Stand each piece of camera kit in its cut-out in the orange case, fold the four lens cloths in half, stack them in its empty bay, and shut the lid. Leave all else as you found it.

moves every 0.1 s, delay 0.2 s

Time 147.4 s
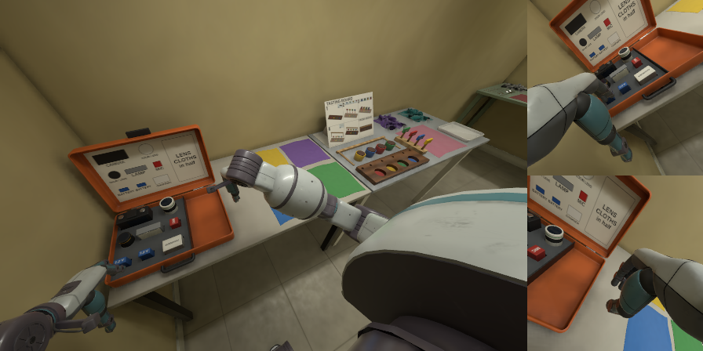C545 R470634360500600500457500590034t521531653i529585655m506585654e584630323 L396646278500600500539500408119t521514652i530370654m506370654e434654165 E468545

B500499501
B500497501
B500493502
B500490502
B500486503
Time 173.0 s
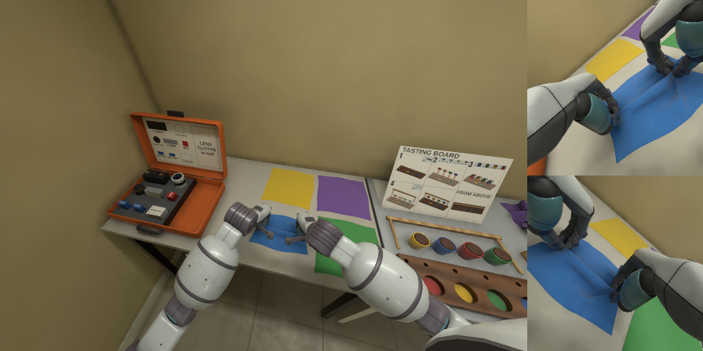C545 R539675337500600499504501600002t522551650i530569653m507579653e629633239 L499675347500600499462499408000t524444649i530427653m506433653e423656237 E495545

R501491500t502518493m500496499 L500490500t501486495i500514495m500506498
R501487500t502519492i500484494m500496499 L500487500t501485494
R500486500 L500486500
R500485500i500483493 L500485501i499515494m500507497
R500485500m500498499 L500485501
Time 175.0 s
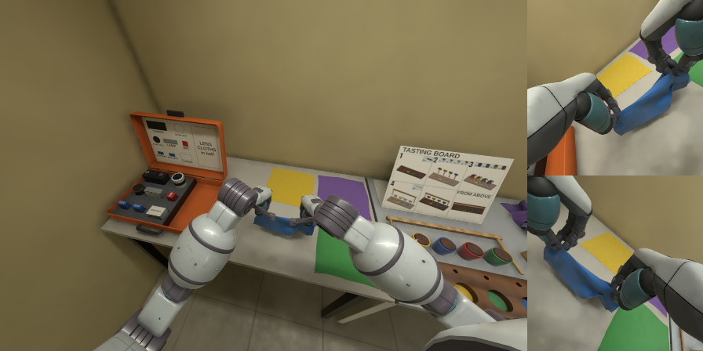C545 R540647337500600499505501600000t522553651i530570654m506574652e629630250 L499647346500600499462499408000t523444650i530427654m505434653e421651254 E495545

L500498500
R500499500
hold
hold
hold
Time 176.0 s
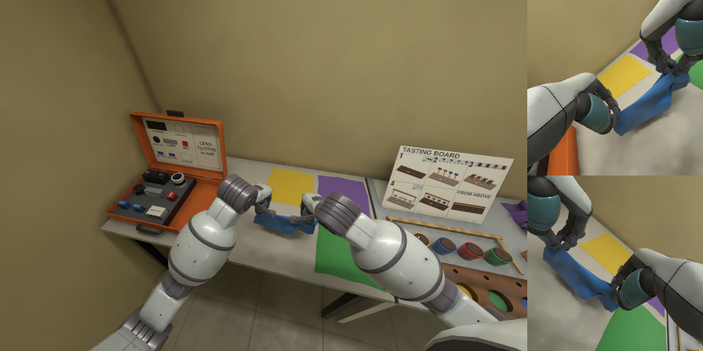C545 R540645337500600499505501600000t522553651i530570654m506574652e629630251 L499645346499600499462499408000t523444650i530427654m505434653e422651255 E495545

hold
hold
hold
hold
R497500504500498500500 L496500500500497500500
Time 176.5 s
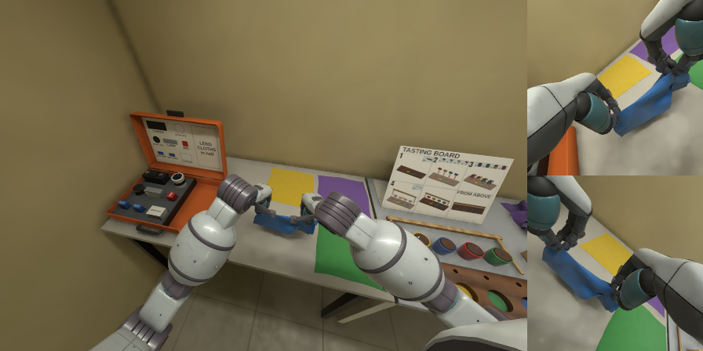C545 R540645337500600499505501600000t522553651i530570654m506574652e629630251 L499645346499600499462499408000t523444650i530427654m505434653e422651255 E495545

R494500508500495500500 L491500499500495500500
R489500513500491500500 L486500498500491500500
R485500517500489500500 L483501497500489500500
R482500521500486500500 L481501496500486500500
R479500522500485500500 L479500497500484501500
R478500523500484501500 L479500497500483501500
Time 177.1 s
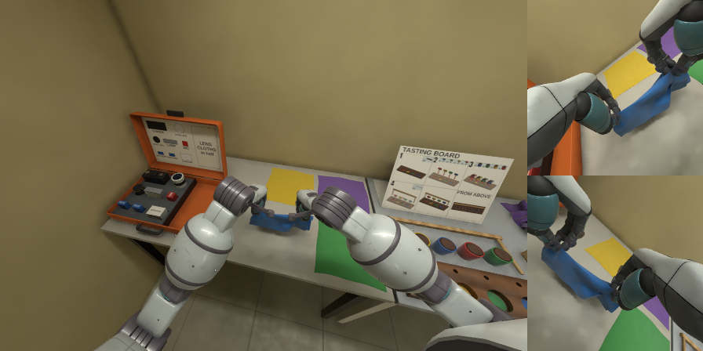C545 R534645344501600499489501599000t522553651i530570654m506574652e627630258 L492645345500600499477499403000t524444650i530427654m505434653e421652250 E495545

R476500523500484501500 L480500497500484501500
R476500523500484501500 L481500496500484501500
R474499523500484501500 L482500496500484501500
R473500523500483501500 L483500497500484501500
R472500523500483501500 L483500498500484501500
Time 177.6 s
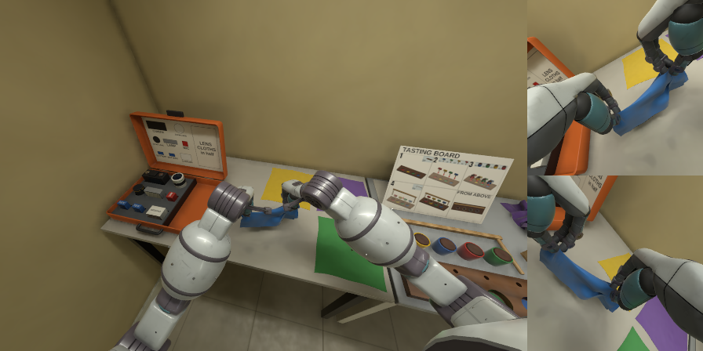C545 R523645354501600499465502594000t521553651i530570654m506574652e622629271 L483645344500600498503498400000t524445650i530427654m505434653e424654245 E495545

R471501523500484501500 L483501498500484500500t501484493
R469501522500484501500 L483502497500483500500
R467502521501484500500 L483502498500483501500
R466501520501484501500 L483501499500484501500
R465503519500485501500 L483502499500485501500
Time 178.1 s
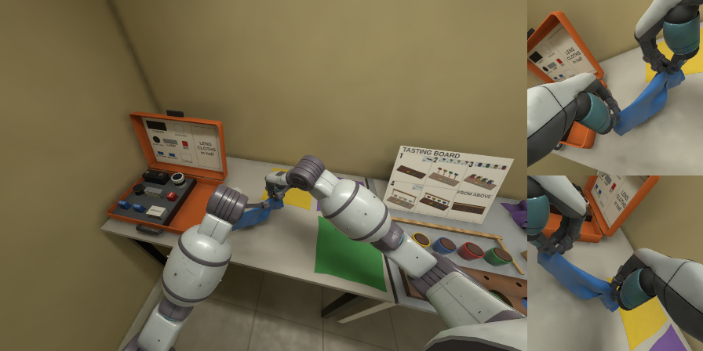C545 R509646366501600498440502580000t521553651i530570654m506574651e612627285 L474645342501600498532498405000t524445650i529427654m505434653e428656242 E495545

R464503519500485501500i499483494 L482503499500485501500
R463504517500485500500 L482505500500485501500e503501498
R463504516500486500500 L483505500500485501500e503500499
R462504515500486501500t504519492i499483493m500498500 L483504501500485501500
R462504514500486501500 L484504501500486500500
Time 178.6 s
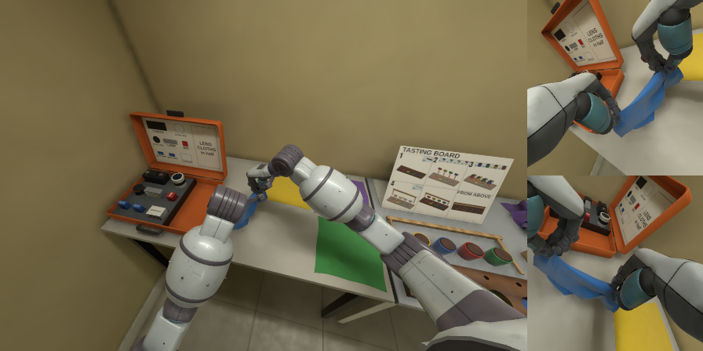C545 R488647376502600499419502559000t520552651i530569654m506574651e598625299 L464647342500600499558499419000t524445650i529427654m505434653e431657240 E495545

R462505514501487501500 L484504502500486500500
R462505513501488500500t504520492 L483505503500487501500
R462504512500489500500i500482493m500498499 L480504505501488501500
R461504511500490501500 L477505506500490500500
R461506511500492501500 L474505506500492500500
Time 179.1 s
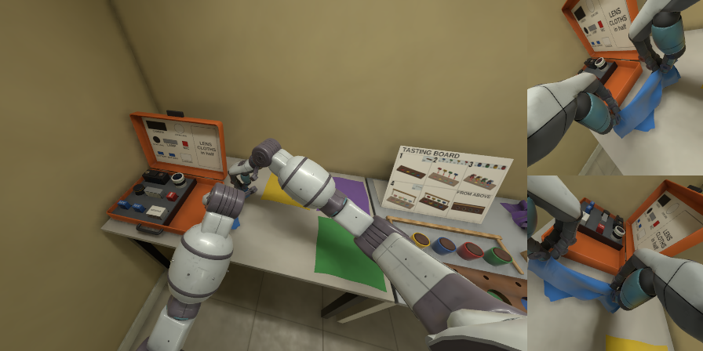C545 R471650382502600499409502541000t520553651i529569654m506573652e581622310 L457649344500600499574499433000t524445650i529427654m505434653e434657240 E495545

R461506510501494500500 L471505507500494500500e488499501
R461506510t504520492 L466505508e482498499
R461506509 L462506509e480497497
R461506509m500498500 L461507509e480497496
R462506509 L462506509e480497496
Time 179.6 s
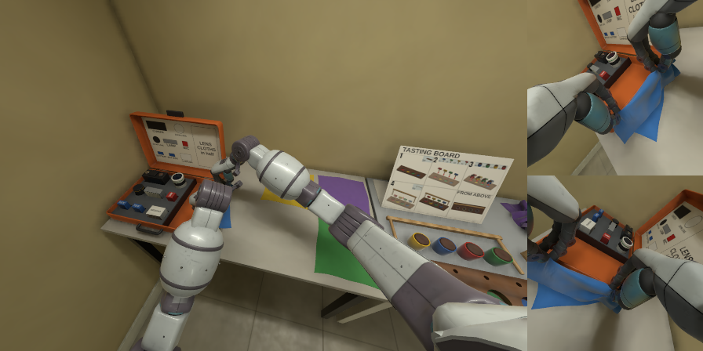C545 R451652387502600499405502530000t520554651i532568655m506572651e562619316 L442652347501600499581499442000t524445650i529427654m505435653e428656240 E495545

R469506508 L468505507e484497497
R477503506i497481492m500497499 L476503506e488497498
R486501504t504520492 L486503503e492498498
R493502501 L493501501
L498500500
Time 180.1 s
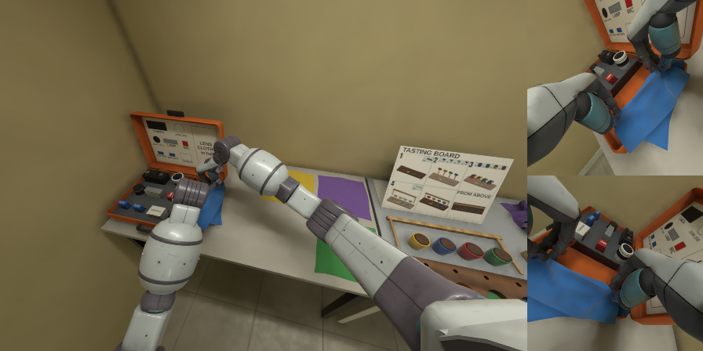C545 R435655391502600499405502531000t520554651i530569655m506572652e549616319 L426655351501600499581499441000t524445650i529427654m505435653e421655239 E495545

hold
Rt506520491
hold
L500500500500499500500
hold
hold
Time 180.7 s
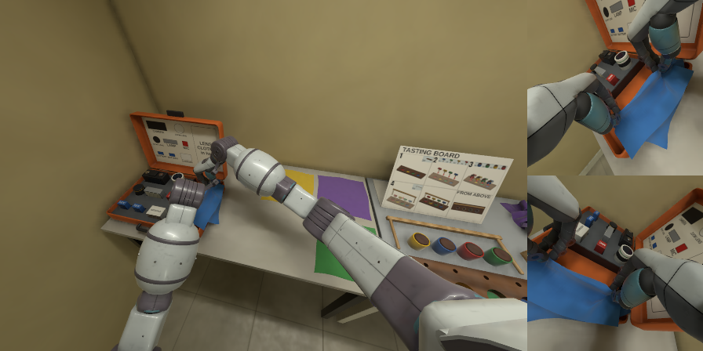C545 R434655391501600500405501531000t519554651i529569655m506572652e548616319 L425655351500600499581499442000t524445650i529427654m505435653e420655239 E495545

R502495499 L502495499
R504490498 L505490498
R507483497 L508483497
R510479495 L511480495
R514476493 L514476493
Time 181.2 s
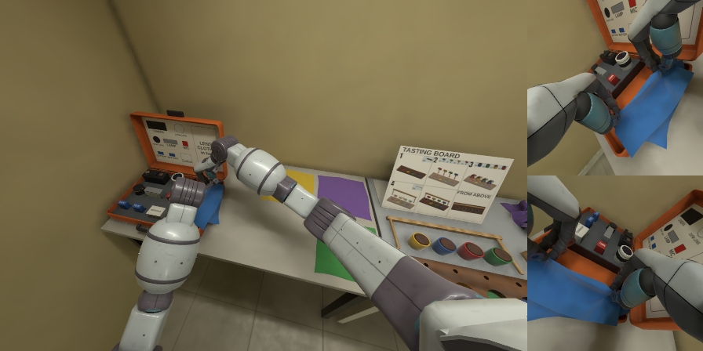C545 R435653391501600500405501531000t519554651i529569655m506572652e550615319 L426652351500600499582499442000t524445650i529427654m505435653e421655240 E495545

R518476492 L518476491e514500511
R522482490 L523482490e534505506
R527488489 L527488489e551508500
R530494487 L531495488e553508495
R531495488 L531496488e545505493
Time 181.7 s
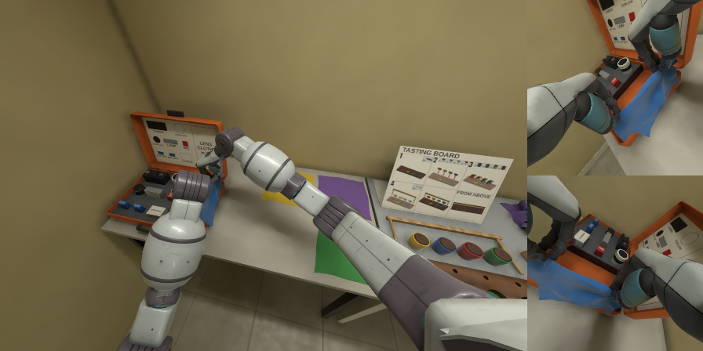C545 R444642387501600500405501531000t519554651i529569655m506572652e560616319 L435642347501600499582499442000t524445650i529427654m505435653e434657244 E495545

R530497488 L531499488e537503491
R530500488 L530500488e533502490
R530501488 L530501488e530502490
R530501488 L532502488e528501489
R531502488 L532502488e527501489
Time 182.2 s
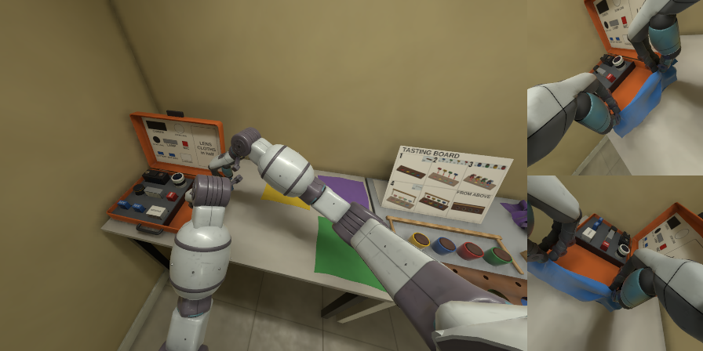C545 R459641381501600500405501531000t519554651i529569655m506572652e575619314 L450640341501600499582499442000t524445650i529427654m505435653e453658239 E495545

R531499489 L531500489e526499489
R531501488 L530502488e524499488
R530502487 L530502488e522499488
R530504488 L530504487e519499487
R528506488 L529506488e515499487
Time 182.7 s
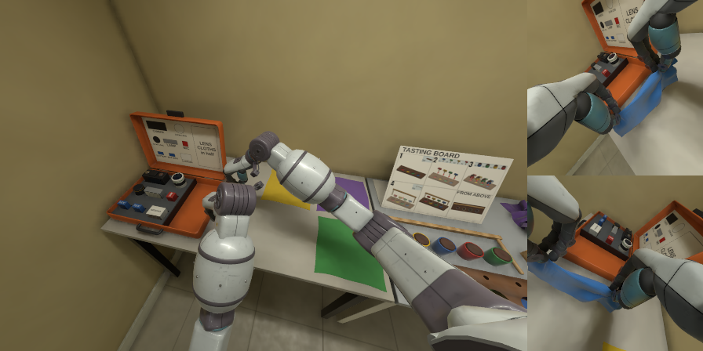C545 R475641375501600500405501531000t519554651i529569655m506572652e590621307 L466641335500600499582499442000t524445650i529427654m505435653e466658233 E495545

R522512491 L522513491e501501488
R512520493 L513520494e485504489
R499526498 L499526498e468506493
R488527502 L487527502e460505496
R481528504 L480527504e465504493
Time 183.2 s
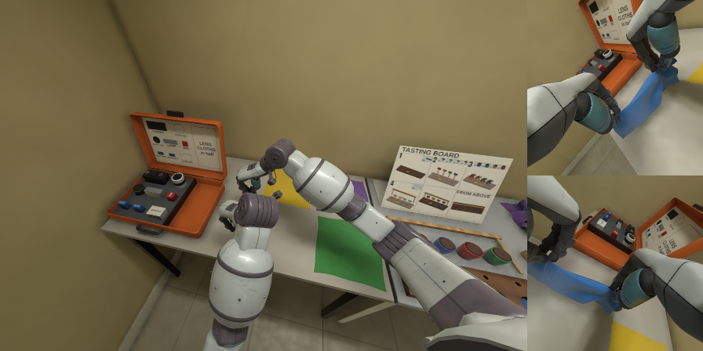C545 R485647370501600500405501531000t519554651i529569655m506572652e598623301 L476647330500600499582500442000t524445650i529427654m505435653e463659228 E495545

R480526505500500500500 L478525505e476502489
R478524504 L478523505e483502487
R478522505 L477522505e481501489
R476522505 L476522505e473501492
R475520506 L474521505e473500493
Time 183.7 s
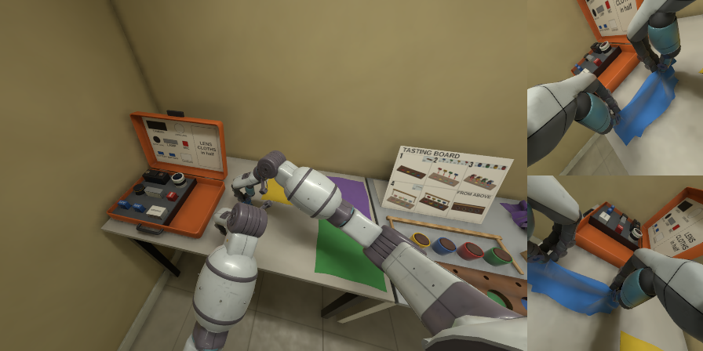C545 R476661372501600499405501530000t519554651i529569655m506572652e588627301 L467660332501600499582499442000t524445650i529427654m505435653e450660223 E495545

R474521506 L473520506
R475519506 L475519505
R480514505 L479514504
R484511503 L484511503
R490507502 L490506502
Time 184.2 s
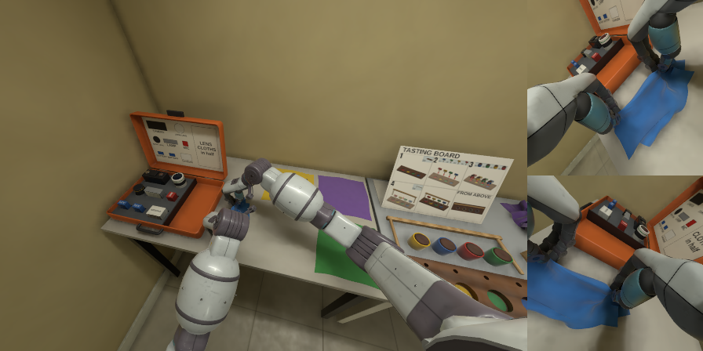C545 R464671375501600499405501531000t519554651i529569655m506572652e577630302 L455670334501600499582499442000t524445650i529427654m505435653e440660219 E495545

R495504501 L495504501
hold
hold
R500500500
hold
